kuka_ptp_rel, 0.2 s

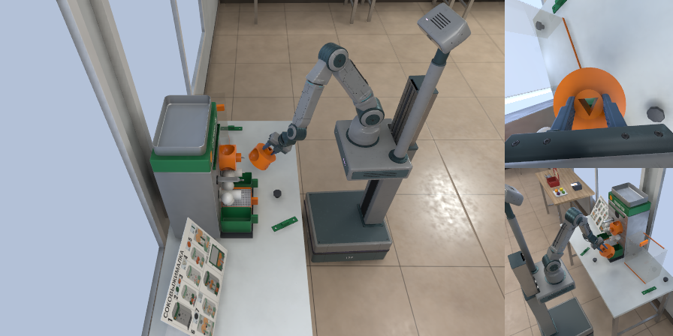R joints 1 31 25 128 82 -40 35, 541 65 240, 52 -31 -80, -78 21 -59, 41. Torso joints 599. Base. Camera 662 1308 1547, -2 -65 -76, -100 4 -1

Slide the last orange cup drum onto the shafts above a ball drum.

PTP_REL {A1 -6.65, A2 0.89, A3 1.71, A4 -1.12, A5 0.59, A6 -8.18, A7 10.54}
GRIP(0.7)
